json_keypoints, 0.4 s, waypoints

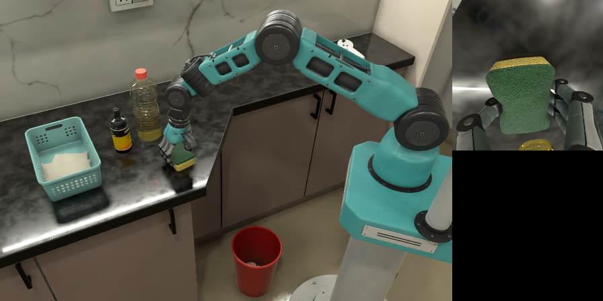R 640 69 838, 11 4 -99, 58 81 10, 46, tips 0 -35 122, 19 26 124, 0 26 124, -19 26 123. Camera 208 899 1652, 24 -72 -65, -95 -32 1
{"arm": {"points": [626.2, 64.1, 957.6, 620.7, 41.9, 835.2, 658.9, 95.8, 841.8], "thumb": [0.0, -34.9, 121.6], "index": [19.3, 26.5, 123.6], "middle": [0.0, 26.3, 123.6], "ring": [-19.3, 26.3, 123.3]}}

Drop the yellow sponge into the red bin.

{"arm": {"points": [630.7, 40.5, 955.7, 628.9, 23.9, 834.1, 658.9, 66.0, 839.0], "thumb": [0.0, -31.9, 121.6], "index": [19.3, 24.5, 123.6], "middle": [0.0, 23.1, 123.2], "ring": [-19.3, 24.1, 123.3]}}
